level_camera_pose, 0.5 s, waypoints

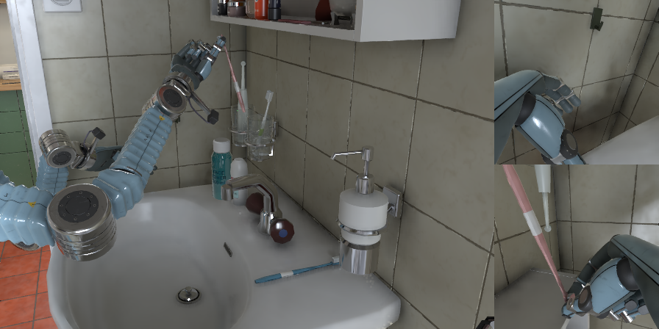R -65 94 1063, 63 -74 22, -19 13 97, 0, tips 17 72 127, 18 95 128, 7 69 67, -10 65 58, -22 62 51. L -278 441 1115, 72 69 -9, -7 -6 -100, 108, tips 16 -23 126, 25 -155 127, 7 -155 127, -11 -156 122, -28 -156 103. Camera 616, 0 35 94, 100 0 0
R484524516563426522481513597000t500500500i500500500m500500500r500500500l500500500 L431610529572569491493494400108t500500500i500500500m500500500r500500500l500500500

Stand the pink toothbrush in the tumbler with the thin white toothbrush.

R498527522564427523481514597000t500508498i501491497m500500499l501500500
